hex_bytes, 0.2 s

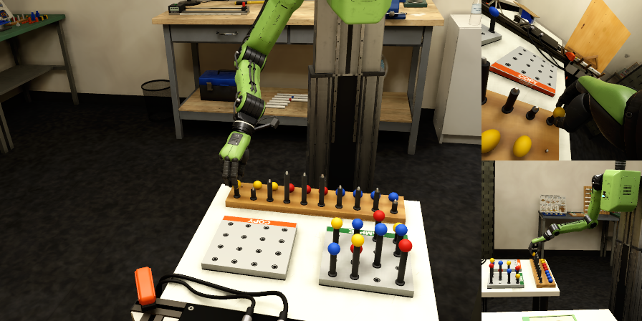R -44 672 1144, -7 99 -13, -47 -15 -87, 17, tips 15 31 124, 24 64 126, 6 62 125, -10 43 56. Camera 742, -2 47 88, 100 5 0

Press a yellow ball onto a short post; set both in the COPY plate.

8298406F88027F6840F9F7F37AF836809829811807828812800800800
